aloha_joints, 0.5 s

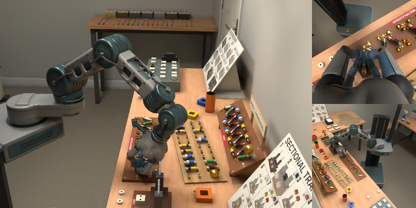R joints 48 37 49 83 3 77 -49, 196 -452 43, -6 49 -87, 77 -53 -35, 7, tips 0 -10 153, 7 0 152, 0 16 156, -17 0 156. Torso joints 582. Base. Camera -587 -1161 794, 70 57 -44, 64 -77 1
[0.832, 0.642, 0.863, 1.446, 0.059, 1.349, -0.861, 0.04, 0.000, -0.010, 0.153, 0.007, 0.000, 0.152, 0.000, 0.016, 0.156, -0.017, 0.000, 0.156, 0.582, 0.000, 0.000, 0.000]

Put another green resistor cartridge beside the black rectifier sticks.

[0.835, 0.639, 0.888, 1.439, 0.054, 1.333, -0.856, 0.00, 0.000, 0.004, 0.144, -0.014, 0.000, 0.135, 0.000, -0.015, 0.134, 0.015, -0.001, 0.134, 0.582, 0.000, 0.000, 0.000]
